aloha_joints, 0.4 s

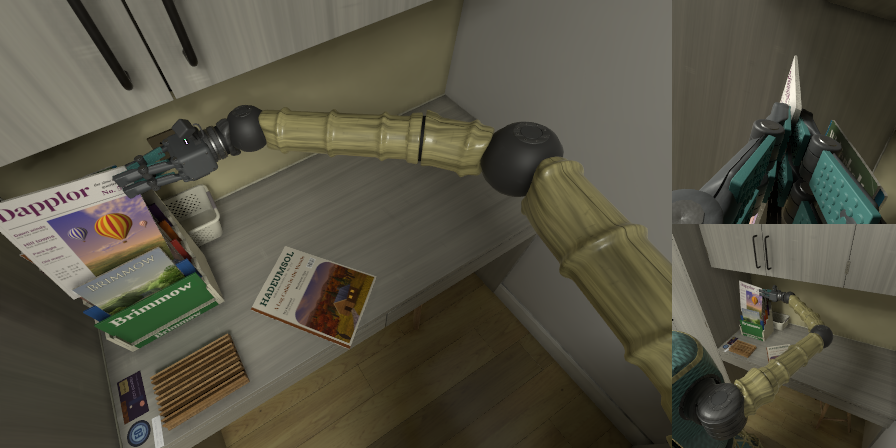R joints 86 18 90 68 0 -44 88, 891 229 452, -7 100 1, 100 7 -3, 3. Torso joints 724. Base. Camera 340 66 909, 52 -20 -83, -46 -89 -7
[1.502, 0.315, 1.568, 1.195, 0.007, -0.766, 1.530, 0.03, 0.724, 0.000, 0.000, 0.000]

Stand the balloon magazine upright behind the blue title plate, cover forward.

[1.477, 0.310, 1.572, 1.182, 0.013, -0.766, 1.505, 0.00, 0.722, 0.000, 0.000, 0.000]
